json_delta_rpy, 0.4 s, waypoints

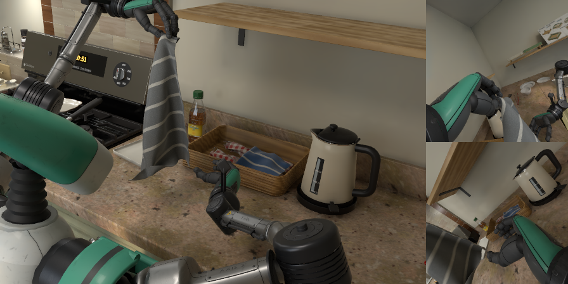R 542 -54 1096, 32 94 -9, 94 -33 -2, 45, tips 15 17 125, 21 77 126, 4 77 126, -12 78 122, -27 80 109. L 561 95 1404, -4 -69 -72, -22 71 -67, 0, tips 14 -46 121, 22 -58 125, 4 -55 123, -13 -53 122, -27 -55 110. Base. Camera -314 -604 1638, 77 48 -42, 55 -84 4

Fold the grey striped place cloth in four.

{"right": {"position": {"x": -3.3, "y": -2.2, "z": -2.0}, "rotation": {"roll": -0.1, "pitch": 0.0, "yaw": -2.8}, "thumb": {"thumb_x": -0.1, "thumb_y": 0.2, "thumb_z": 0.0}, "index": {"index_x": 0.0, "index_y": -0.1, "index_z": 0.0}, "middle": {"middle_x": 0.0, "middle_y": 0.1, "middle_z": 0.0}, "ring": {"ring_x": 0.0, "ring_y": 0.2, "ring_z": 0.0}, "little": {"little_x": 0.0, "little_y": 0.2, "little_z": 0.0}}, "left": {"position": {"x": 4.4, "y": 0.5, "z": 0.0}, "rotation": {"roll": 0.1, "pitch": 0.0, "yaw": 0.1}, "thumb": {"thumb_x": 2.9, "thumb_y": -10.9, "thumb_z": -4.6}, "index": {"index_x": -1.3, "index_y": 10.0, "index_z": -3.6}, "middle": {"middle_x": 0.0, "middle_y": 0.8, "middle_z": -0.4}, "ring": {"ring_x": 0.0, "ring_y": -0.8, "ring_z": 0.0}, "little": {"little_x": -0.1, "little_y": -0.8, "little_z": 0.0}}, "base": {"forward": 0.2, "left": 0.1, "turn_left": 0.0}}
